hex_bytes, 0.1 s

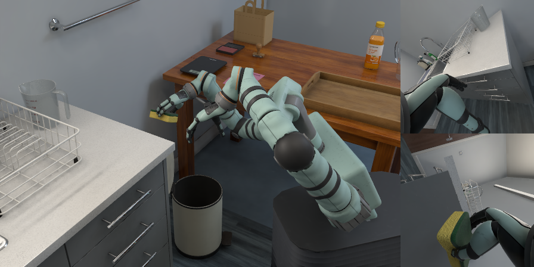R -145 866 1471, -64 77 -4, -54 -48 -69, 45, tips 13 9 105, 18 67 106, 4 67 105. L 10 726 1102, 0 100 0, 98 0 21, 81, tips 13 10 103, 18 -89 104, 3 -90 105. Camera 1747, -1 54 84, 100 1 0

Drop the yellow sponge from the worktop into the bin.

8006E0872841801897AD880681F8008007ED8008008008008007FF800800800800000800800800800800800800800800
